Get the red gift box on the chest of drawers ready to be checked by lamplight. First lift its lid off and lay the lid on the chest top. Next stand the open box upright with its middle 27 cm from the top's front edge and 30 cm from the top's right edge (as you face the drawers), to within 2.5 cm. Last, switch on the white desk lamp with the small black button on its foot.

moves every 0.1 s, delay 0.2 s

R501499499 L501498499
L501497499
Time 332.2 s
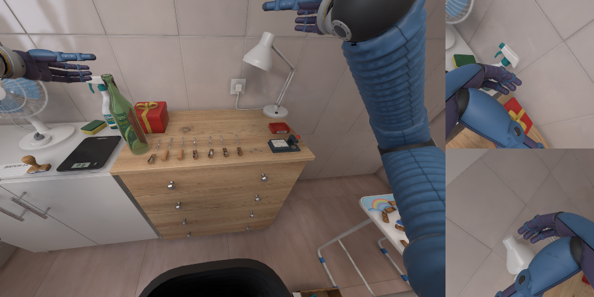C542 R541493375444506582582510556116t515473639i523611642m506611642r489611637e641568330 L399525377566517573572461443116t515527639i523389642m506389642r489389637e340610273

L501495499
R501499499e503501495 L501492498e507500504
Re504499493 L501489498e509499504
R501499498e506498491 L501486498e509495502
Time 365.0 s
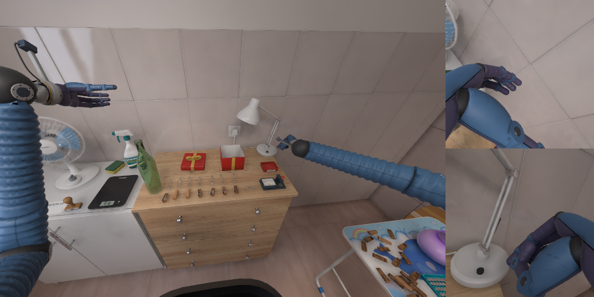C534 R588621438471577557558467575000t522548591i515543642m507534581r492531572e672578299 L397530390566517573572461443116t515527639i523389642m506389642r489388637e355623292

R484513520
R481517525e479515526
R482519524
R485519519501500499500
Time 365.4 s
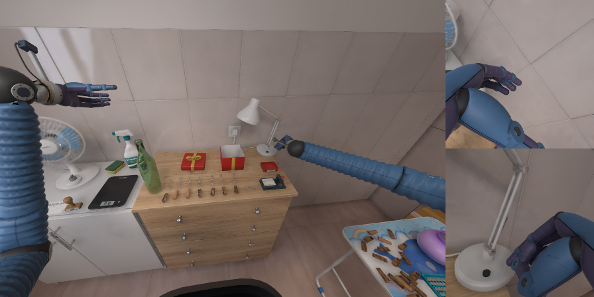C534 R584625444471577557558466574000t522548590i515542642m507534581r492531571e668581304 L397530390566517573572461443116t515527639i523389642m506389642r489388637e355623293

R491518511
R496516504
R499514500
R499511499
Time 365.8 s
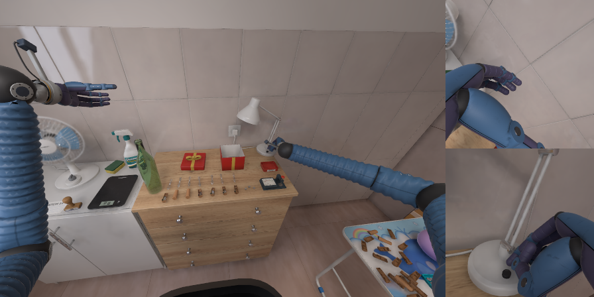C534 R578634452471577558557466575000t522548590i515542642m507534581r492531571e661587311 L397530390566517573572461443116t515527639i523389642m506389642r489388637e355623292

R499505499
hold
hold
hold
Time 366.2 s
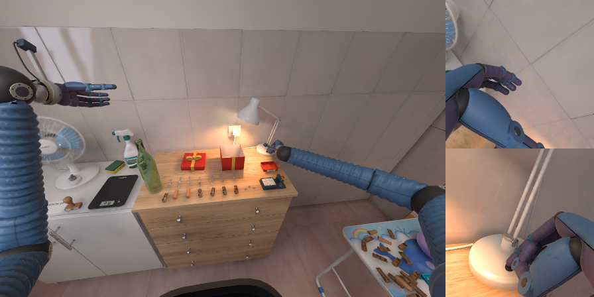C534 R578638453471576558557465574000t522548590i515542642m507534581r492531571e660590312 L397530390566517573572461443116t515527639i523389642m506389642r489388637e355623293

R499493499e499495503
R500481498e502490502
R504468491e508486496
R509464479e515484487
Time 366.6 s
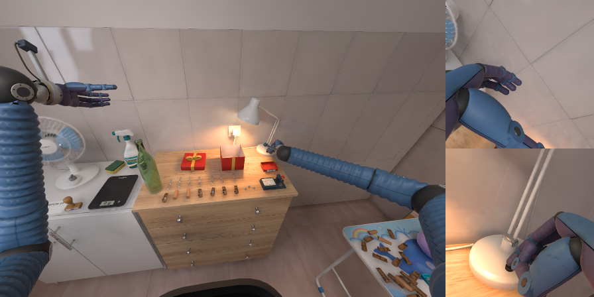C534 R578638453471576558557465574000t522548590i515542642m507534581r492531571e660589312 L397530390566517573572461443116t515527639i523389642m506389642r489388637e355623293

R515464469e521480479
R519468462
R520473459
R519474461
